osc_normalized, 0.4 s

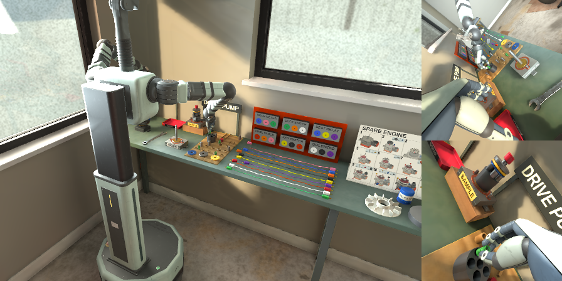R 548 -179 859, 7 2 -100, 94 33 8, 7, tips 13 30 104, 20 49 106, 5 50 106, -8 34 53. L 518 206 1013, 0 0 -100, -7 100 0, 81, tips 13 10 103, 18 -89 104, 3 -89 105, -11 -90 102. Base. Camera -927 -934 1638, 79 40 -46, 46 -89 2

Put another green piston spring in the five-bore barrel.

[0.003, 0.003, -0.062, 0.002, -0.011, 0.001, 1.00, 0.000, 0.000, 0.000, 0.000, 0.000, 0.000, 0.000, 0.000, 0.000, 0.000, 0.000, 0.000, 0.000, -0.001, 0.000, 0.000, 0.000, 0.000, -1.00, 0.000, 0.000, 0.000, 0.000, 0.000, 0.000, 0.000, 0.000, 0.000, 0.000, 0.000, 0.000, 0.000, 0.000, 0.000]
